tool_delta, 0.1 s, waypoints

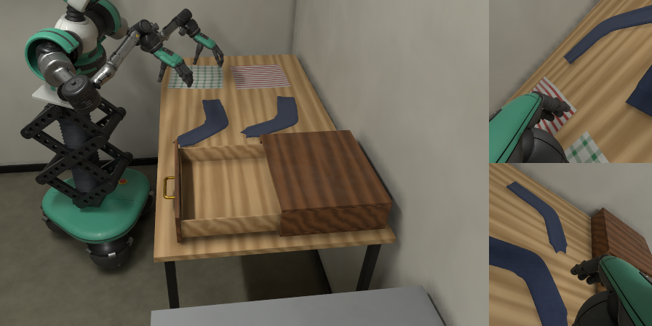R -244 753 1542, 0 100 0, 99 0 -13, 96, tips 15 -12 123, 21 106 124, 4 106 125, -13 107 122, -28 104 102. L -147 837 1897, 0 100 0, -99 0 13, 96, tips 15 12 123, 21 -106 124, 4 -106 125, -13 -107 122, -28 -104 102. Base. Camera 967, 1 59 81, 100 -2 0

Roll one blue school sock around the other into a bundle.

R499500500 L501500500500500500500 B550476471
